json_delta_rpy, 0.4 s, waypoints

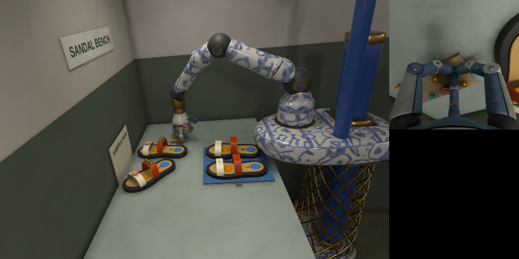R 565 -179 16, 0 0 -100, 87 49 0, 9, tips 0 -13 132, 11 6 132, -11 6 132. Base. Camera 403 989 638, 7 -89 -44, -100 -4 -9

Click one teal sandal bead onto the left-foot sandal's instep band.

{"arm": {"position": {"x": -0.1, "y": 2.0, "z": 10.0}, "rotation": {"roll": -0.1, "pitch": 0.2, "yaw": 0.0}, "grip": 0.00, "thumb": {"thumb_x": 0.0, "thumb_y": 3.7, "thumb_z": -1.9}, "index": {"index_x": -3.0, "index_y": -2.1, "index_z": -1.9}, "middle": {"middle_x": 3.9, "middle_y": -2.1, "middle_z": -2.9}}}
